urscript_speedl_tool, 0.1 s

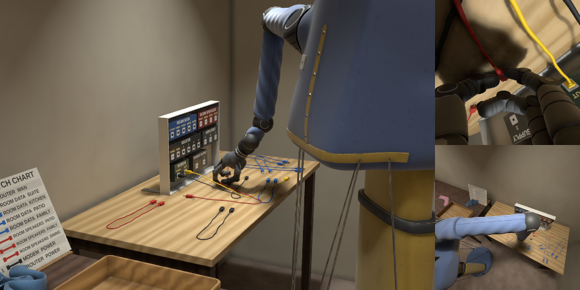R 3 729 2349, -53 77 35, -84 -44 -31, 0, tips 0 -25 166, 15 2 171, -15 -25 119. Base. Camera 1573, 0 23 97, 100 0 0

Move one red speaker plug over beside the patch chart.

speedl(in_tool([-0.005, 0.009, -0.002, -0.03, 0.04, -0.07]), a=5)
rq_move(255)
set_thumb([0.000, 0.000, 0.000])
set_index([0.000, 0.000, 0.000])
set_middle([0.000, 0.000, 0.000])
set_base([0.000, 0.000, 0.00])
